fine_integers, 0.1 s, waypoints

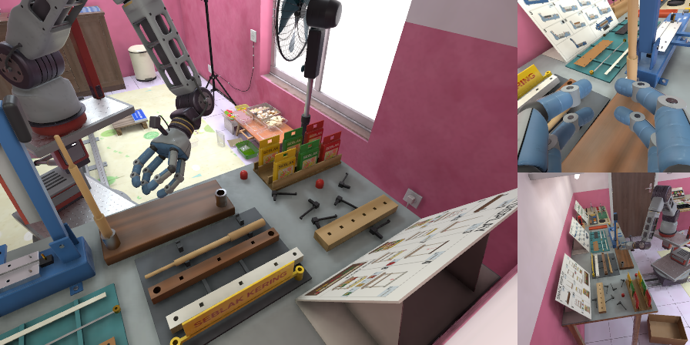R 821 -81 140, 21 -90 -39, -98 -16 -14, 24, tips 18 -20 146, 18 20 146, -18 20 146, -18 -20 146. Base. Camera 1274 -348 572, -41 65 -64, 85 53 1
82083,-8147,13979,16099,-15015,12118,2434,1842,-2025,14615,1842,2008,14636,-1842,1981,14614,-1842,-1996,14616,0,0,0

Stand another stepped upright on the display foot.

86005,-2929,12373,16802,-19042,9133,2450,1842,-2042,14611,1842,2021,14632,-1842,2051,14610,-1842,-2109,14614,2,5,7
